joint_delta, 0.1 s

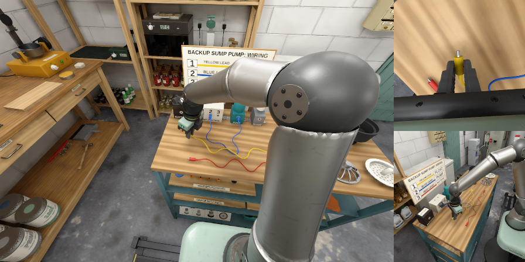R joints -10 17 23 110 -4 48 -27, 446 249 72, 6 11 -99, 87 -49 0, 13. Torso joints 470. Base. Camera 10 160 581, 67 9 -74, 13 -99 0

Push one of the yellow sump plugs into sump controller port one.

R485511462457496526619487
